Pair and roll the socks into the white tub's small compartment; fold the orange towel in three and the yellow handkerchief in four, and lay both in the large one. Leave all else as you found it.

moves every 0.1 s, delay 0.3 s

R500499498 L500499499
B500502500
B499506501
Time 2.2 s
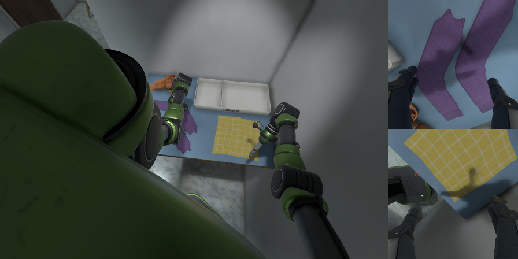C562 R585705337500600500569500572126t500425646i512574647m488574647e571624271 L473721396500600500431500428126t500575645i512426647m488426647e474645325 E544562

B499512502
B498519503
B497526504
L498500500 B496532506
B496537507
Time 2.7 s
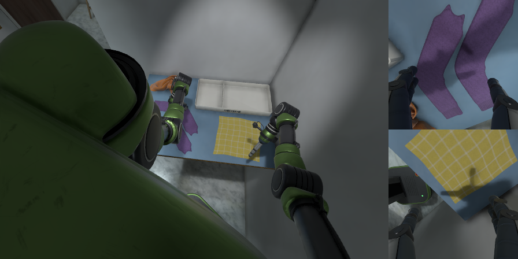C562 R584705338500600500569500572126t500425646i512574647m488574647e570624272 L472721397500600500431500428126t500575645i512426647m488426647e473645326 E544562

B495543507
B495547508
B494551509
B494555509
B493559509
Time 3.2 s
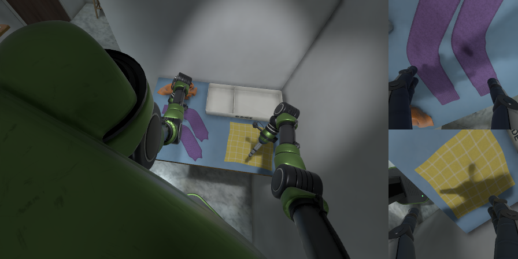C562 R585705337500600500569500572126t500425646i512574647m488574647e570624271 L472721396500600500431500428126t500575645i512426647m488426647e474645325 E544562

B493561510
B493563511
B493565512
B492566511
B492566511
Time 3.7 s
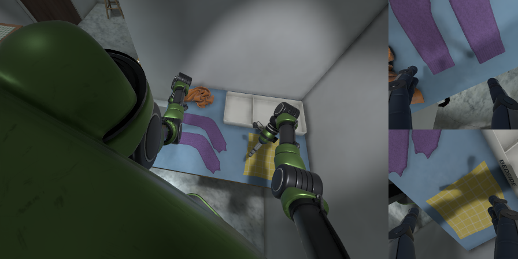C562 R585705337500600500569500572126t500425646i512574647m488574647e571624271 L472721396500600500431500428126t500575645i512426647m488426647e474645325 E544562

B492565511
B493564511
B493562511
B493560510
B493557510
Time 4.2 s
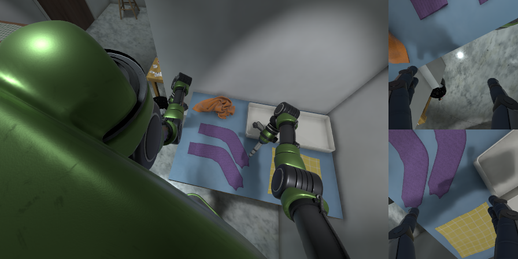C562 R585705337500600500569500572126t500425646i512574647m488574647e571624271 L473721396500600500431500428126t500575645i512426647m488426647e475645325 E544562

B494553509
B495548508
B495544507
B495539507
B496534506
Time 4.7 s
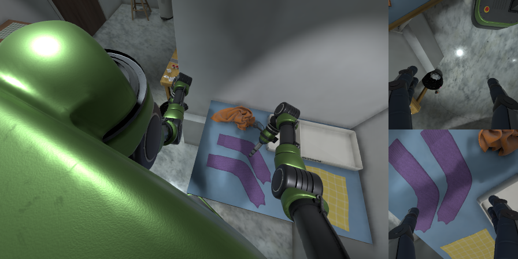C562 R586705337500600500569500572126t500425646i512574647m488574647e572624270 L473721396500600500431500428126t500575645i512426647m488426647e475645324 E544562

B497528505
B498522504
B498515503
B499509501
hold
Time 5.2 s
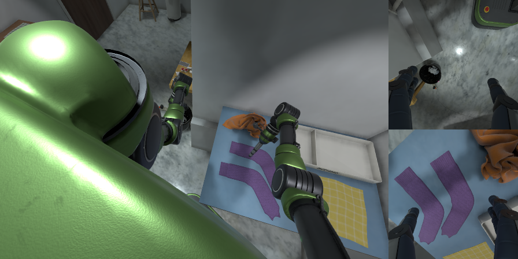C562 R586705337500600500569500572126t500425646i512574647m488574647e572624270 L473721395500600500431500428126t500575645i512426647m488426647e475645324 E544562

hold
hold
hold
hold
hold
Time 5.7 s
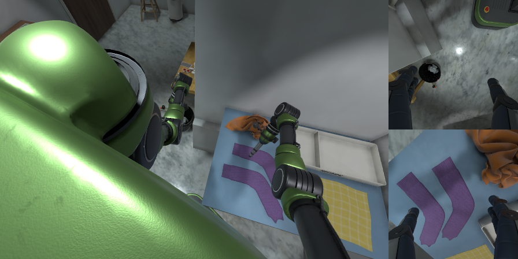C562 R585705337500600500569500572126t500425646i512574647m488574647e571624271 L473721396500600500431500428126t500575645i512426647m488426647e474645325 E544562

R499503498e501501502 L500503499e501503502
R500511497e501509502 L500510498e501511502
R501519497e501517502 L501519498e501519502
R501524498e501522502 L501524498e501524502
R500523499e501522502 L500523499e501524502
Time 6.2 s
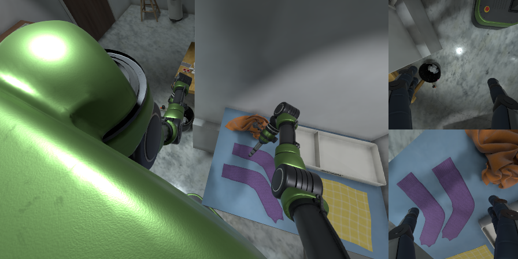C562 R585705337500600500569500572126t500425646i512574647m488574647e571624271 L473721396500600500431500428126t500575645i512426647m488426647e475645325 E544562

R500516499e501516502 L500516499e500517502
hold
hold
hold
hold
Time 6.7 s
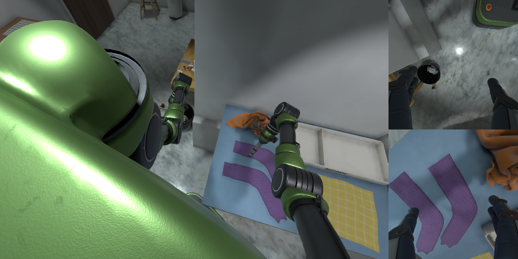C562 R585705337500600500569500572126t500425646i512574647m488574647e571624271 L473721396500600500431500428126t500575645i512426647m488426647e474645325 E544562

hold
hold
R503500497504507496500t500503500i500497500m500497500 L505500495507494495500t500496500i500504500m500504500
R506501495508513493500t500505502i500496501m500496501 L511501490514487489500t500495502i500504502m500504502
R509502491512520491500t500503500i500498500m500498500 L518501484519481484500t500497500i500503500m500503500
R511502489513522492500t500508499i500492499m500492499 L524500481519479482500t500492500i500508500m500508500
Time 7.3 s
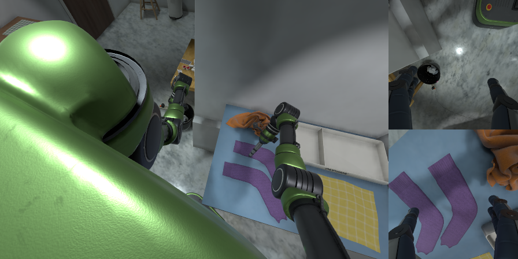C562 R585705337500600500569500572126t500425646i512574647m488574647e571625270 L473721396500600500431500427126t500575645i512426647m488426647e474645324 E544562

R513502486513524493500t500503501i500497501m500497501 L530499479516478482500t500497501i500502501m500502501
R515503485512525495500t500511503i500492502m500492502 L535500478513478482500t500489503i500507502m500507502
R516504484511525497500t500504499i500496499m500496499 L540499477509477483500t500496499i500504499m500504499
R517505482510525498500t500507498i500492499m500492499 L544499475506477484500t500494498i500507498m500507498
R518505480509525500500t500505497i500493498m500493498 L548498472503477485500t500495497i500506498m500506498
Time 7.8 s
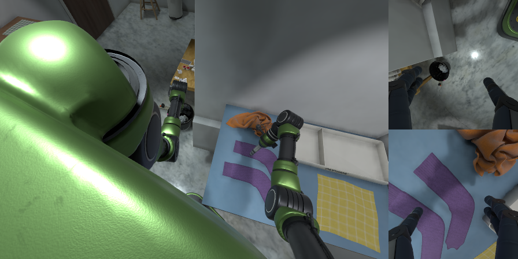C562 R590706335513598514585482549116t500433647i512566647m488566647e568640254 L482721391518595526456531416117t500567647i512433648m488433648e472653304 E544562

R518505477509526502500t500509499i500490499m500490499 L551497470500478486500t500491499i500509499m500509499
R519504475508527504500t500503500i500498500m500498500 L554496468497477487500t500499500i500501500m500501500
R519505474507527505500t500512501i500491501m500491501 L557495467495477488500t500491501i500508501m500508501
R520505473505527506500t500505500i500495500m500495500 L559495467493477490500t500495500i500505500m500505500
R520506473504527506500t500507500i500492500m500492500 L560495467491477491500t500492500i500511500m500511500
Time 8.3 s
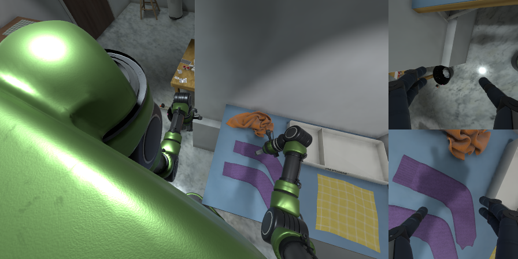C562 R597708328520596520597477513091t500445645i512553646m488553646e566648239 L501721381526588539492542410093t500555646i512445647m488445647e471656290 E544562

R519506472503527507500 L561495467489477492500i500503500m500503500
R519506472502527508500t500504500i500495500m500495500 L561495467487476494500t500494500i500504500m500504500
R519505472501528509500t500504500i500495500m500495500 L561495467486475495500t500498500
R518506472500528509500t500504500i500495500m500495500 L561495467485475497500t500493500i500508500m500508500
R518506472499529509500t500504500i500495500m500495500 L561495468484474498500t500496500i500511500m500511500
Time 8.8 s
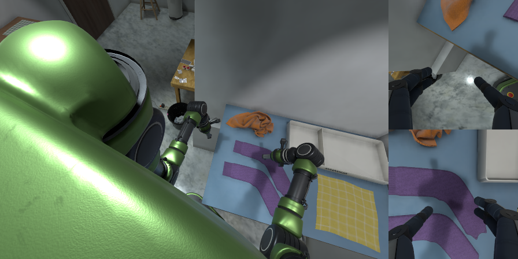C562 R605711317519596519596486474075t500454646i512546647m488546647e565652228 L526719369524589538528531409078t500547646i512453647m488453647e471656285 E544562

R517507472498530509500t500505500i500495500m500495500 L561495469483473500500t500493500i500511500m500511500
R517507473497532510500t500505500i500495500m500495500 L558496471482471502500i500505500m500505500
R515508475496532510500t500505500i500495500m500495500 L554497473482470503500t500495500i500505500m500505500
R513508478495532509500t500505500i500495500m500495500 L547498476483470504500t500495500
R511508481495532508500t500505500i500495500m500495500 L541500480484470504500t500495500i500504500m500504500
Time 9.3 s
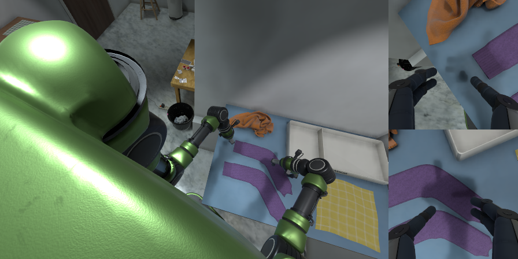C562 R612713307513598512581497441063t500459646i512539647m488539647e564653223 L548718357516595527557513419061t500541646i512463647m488463647e475656289 E544562

R508509485495533506500t500503499i500498499m500498499 L531502485486469505500t500495499i500504499m500504499
R505509489495531505500t500509498i500493499m500493499 L522503490488470505500t500491498i500508499m500508499
R502506494497523503500t500503500i500498500m500498500 L512503494492478504500t500499500i500501500m500501500
Rt500507499i500495499m500495499 L506501497
Rt500497501i500501501m500501501 Li500497500m500497500
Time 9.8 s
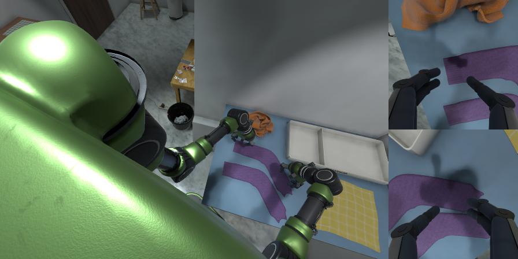C562 R617717298503600501542500409049t500467645i512532646m488532646e563654219 L567718347501600506588502453046t500532646i512469647m488469647e487653296 E544562

hold
hold
Ri500501500m500501500
hold
hold
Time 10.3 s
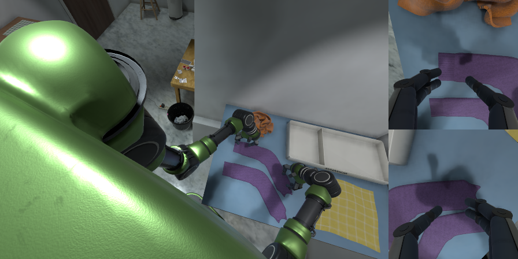C562 R618719297501600499527499404045t500468646i512531647m488531647e562654219 L570719346498600500594502466046t500532646i512469646m488469646e488653297 E544562

R500499499 L498499499
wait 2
R499499499
hold
R499499499
hold
R500504499 L499504499
R501512499499501500500 L499512500500499500500
R502520499 L500520500500498500500
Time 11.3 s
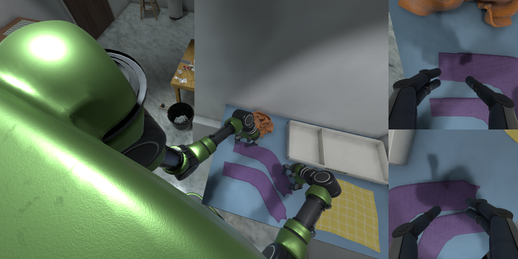C562 R618718297501600499528499404046t500468646i512531647m488531647e562654219 L570718346498600500594502466046t500532646i512469646m488469646e488653297 E544562

R502523499499502500500 L500523500500497499500
R502523499 L500523500
R502521499 L500520499501498499500
R502518499500501500500 L500518499501498500500
R501516499 L500516499
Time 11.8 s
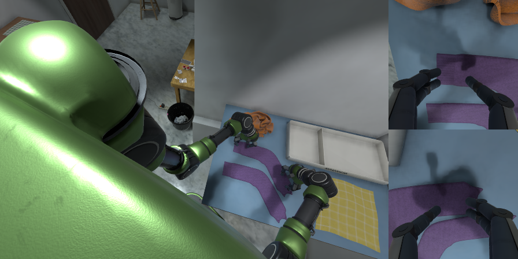C562 R619726297500600498526498403046t500468646i512531647m488531647e564654220 L570726346498600500595502468046t500532646i512469646m488469646e488653297 E544562

R501512500501501500500t500505500i500495500m500495500 L500512500500499500500t500494500i500505500m500505500
R500507501 L501507499
R499502502t500505500i500494500m500494500 L502503499t500494500i500505500m500505500
R498501502t500505500i500494500m500494500 L502501498t500494500i500505500m500505500
R498501502t500505500i500494500m500494500 L502501498t500494500i500505500m500505500
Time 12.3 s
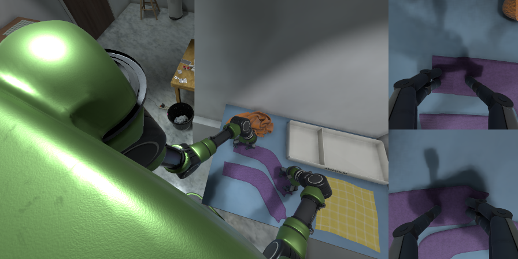C562 R620732297500600498525498403040t500471646i512528647m488528647e565653221 L570732346499600501595502470039t500528646i512472646m488472646e490652298 E544562

R498501503t500505500i500494500m500494500 L502501498t500494500i500505500m500505500
Rt500506500i500494500m500494500 L502501499t500494500i500505500m500505500
R498501502499500500500t500506500i500494500m500494500 L502501499t500494500i500505500m500505500
R498501502t500506500i500494500m500494500 L502501499t500494500i500505500m500505500
R498501503t500506500i500494500m500494500 L502501498t500494500i500505500m500505500
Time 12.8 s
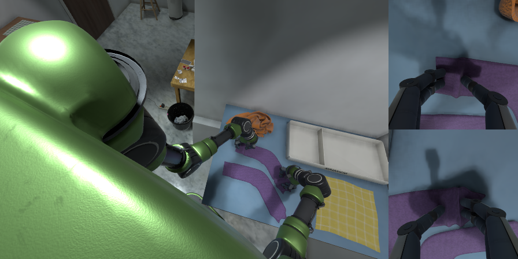C562 R620732298500600499525499403026t500477646i512520647m488520647e566653222 L572732346499600501595501470025t500521646i512479646m488479646e491652299 E544562

R498501503t500506500i500494500m500494500 L502501498t500494500i500505500m500505500
R498501502t500506500i500494500m500494500 Lt500494500i500505500m500505500
R498501502t500506500i500494500m500494500 L501501498t500494499i500505500m500505500
R498501502t500506500i500494500m500494500 L501501498t500494499i500505500m500505500
R498501502t500506499i500494499m500494499 L502501498t500494500i500505500m500505500
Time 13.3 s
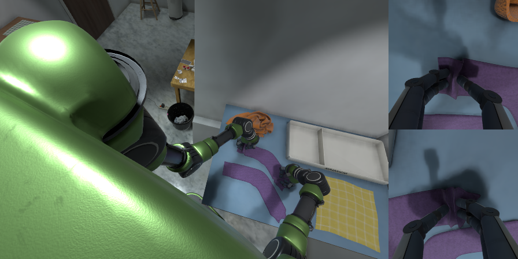C562 R619732300500600498525498403010t500485646i512512647m488512647e566653223 L573732345499600501595501470010t500513646i512486647m488486647e492652299 E544562

R498502502t500506499i500494499m500493499 L502501498t500495500i500505500m500505500
R498502502t500506499i500494499m500493499 L502501498t500495500i500505500m500505500
R498501503t500501499i500494499 L502501498t500494500i500506500m500506500
Rt500507497i500494497m500494497 L502501498i500507499m500507499
Rt500513494i500490495m500490495 Lt500499499i500505499m500505499
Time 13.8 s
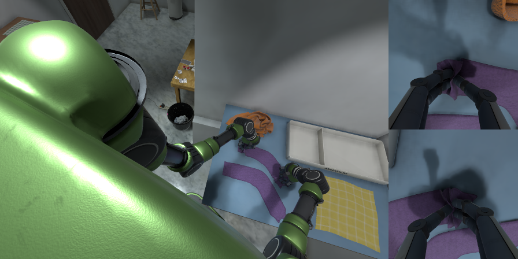C562 R619732301500600498525498403000t500490646i512506647m488506648e566653224 L575732345499600501595501470000t500507646i512492647m488491647e493651299 E544562

Rt500518491i500487493m500487493 Lt500491496i500509497m500509497
Rt500517492i500487494 Lt500485493i500513494m500513494
Lt500481490i500516492m500516492
hold
Li500515493m500515493
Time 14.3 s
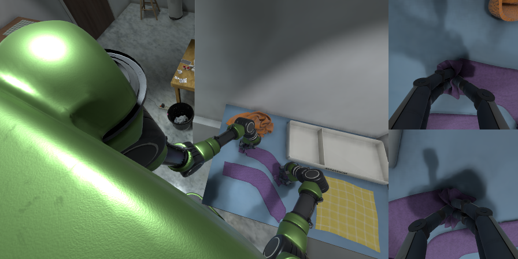C562 R619732302500600498525498403000t500491645i512505647m488504646e567653224 L575732345499600501595502470000t500506646i512493648m488493648e493651299 E544562

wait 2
R499491500 L499491500
R499480500 L499480500
R499466500 L499467500
R498457497 L498458498
R496451493 L495452493
R493451487 L492450487500499500500
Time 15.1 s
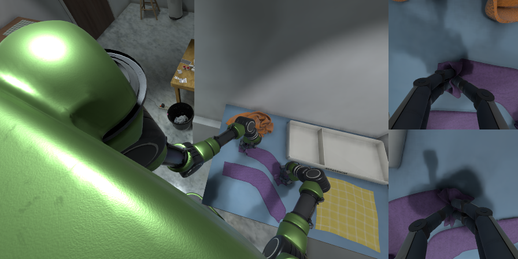C562 R618727302500600498525498403000t500492645i512505647m488504646e565653223 L575727344499600501595502470000t500505646i512493648m488493648e492652298 E544562

R490455479500499500500 L486455478
R486464471500498500500 L482464471500498500500
R483482464500497500500 L478482463
R480500461 L476500459500498500500
R480518461499497500500 L476518460
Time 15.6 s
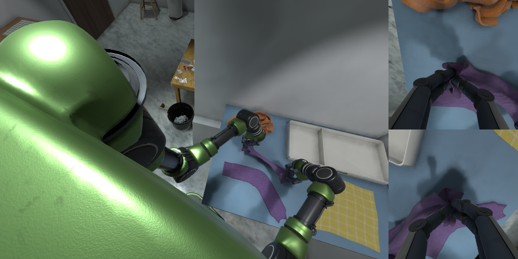C562 R616709296501600498526498403000t500492645i512505647m488504646e560655217 L572709339499600501596501471000t500505646i512493648m488493648e485654293 E544562

R482529464 L478530463
R484537468500497500500 L480538468500499500500
R486542472 L482542471
R487542474500498500500 L484541474500498500500
R487539475 L484539475
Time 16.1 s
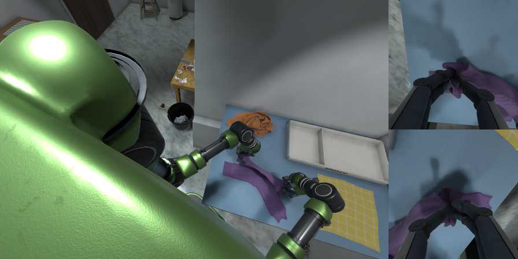C562 R609714282501600498529498404000t500492645i512505647m488504646e551656207 L563715324499600501596501473000t500505646i512493648m488493648e473656283 E544562

R488531477500498500500 L485531476
R489523478t500515493 L487524479
R493514484t500507496i500496497m500497498 L489514485t500492495i500506496m500506496
R497507489t500491499i500511499m500512500 L492507493t500510499i500491499m500491499
R500502494t500481500i500518499m500522500 L494502498t500519499i500483499m500483499
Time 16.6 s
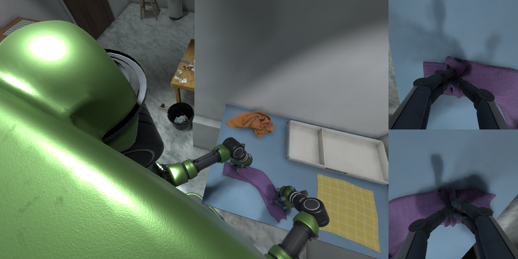C562 R604729272500600498532498405000t500492645i512505647m488504646e545656201 L557730314499600501597502475000t500505646i512493648m488493648e465656279 E544562

R501500495t500479501i500522500m500524500 L495501500t500523500i500479500m500479500
R501500495t500482501i500516501m500516501 L495500501t500522500
R501499495t500488500m500507500 L495500501t500516499i500492500
R500499495t500492500i500503500 L495499501t500510499m500497500
R500499495t500497500i500501500 L495499500
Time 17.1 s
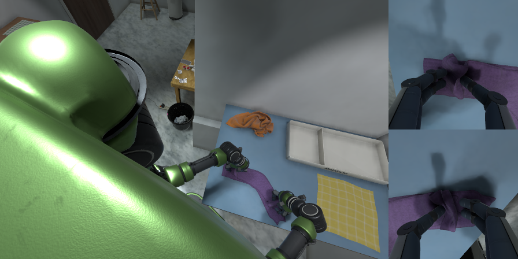C562 R604731268500600498532498405037t500472645i512525646m488526646e543656200 L555731312499600501597501475036t500527645i512475647m488475647e463656278 E544562

R500500495t500504500 L495499501t500498500i500503499m500503499
R501500495t500506500 L495500501t500489499i500507498m500507498
R501500495 L495500501t500483497i500511497m500511497
R501498495 L494497502t500485497i500510498m500510498
R501490495 L491480507t500492499
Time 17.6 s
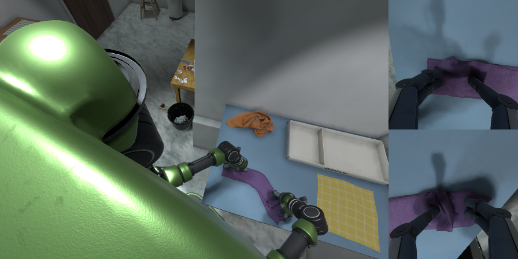C562 R604731267500600498532498405043t500468645i512528647m488528646e543656200 L553731313499600501597501475041t500533644i512475646m488475646e462656277 E544562

R501482495502500501500 L486463515501500499500t500498501i500503501m500503501
R501479493503500501500 L479453526502500498500t500509504i500489503m500489503
R502480491505500502500t500499500i500501500m500501500 L472453535503499497500i500488502m500488502
R502483490506500502500 L466459541503500497500i500490501m500490501
R503486490506500502500 L463465545504500496500
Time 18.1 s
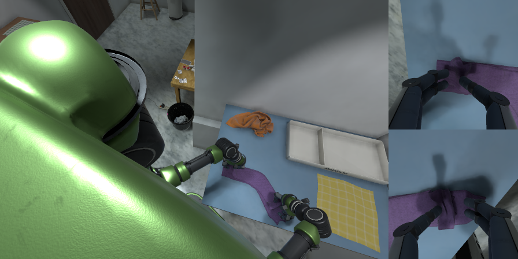C562 R605727265500600500532500405040t500471645i512528647m488528646e541656199 L549722317500600502597500475023t500522644i512482645m488482645e459656275 E544562

R503489490506500502500 L461470547504500496500
R503492489506500502500i500501500m500501500 L460474548504500496500t500501500
R503493489507500502500 L458476549504500497500
R503494489506500502500 L457478549504500497500
R503496489506500502500 L455481549504500497500
